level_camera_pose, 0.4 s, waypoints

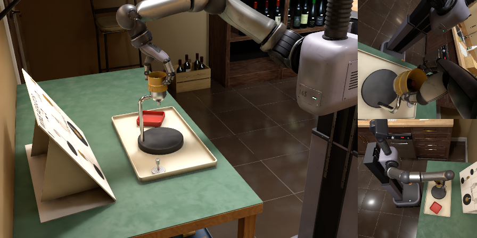R -76 436 1143, -14 99 1, 98 14 -17, 51, tips 13 9 105, 18 72 105, 3 72 105, -11 65 102. Base. Camera 666, -1 45 89, 100 3 0
R481609536486599501598514483051t500500500i500500500m500500500r500500500 B500500500

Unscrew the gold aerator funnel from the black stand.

R481609535487599494590514541035t501539488i498475495m501485497r501495499
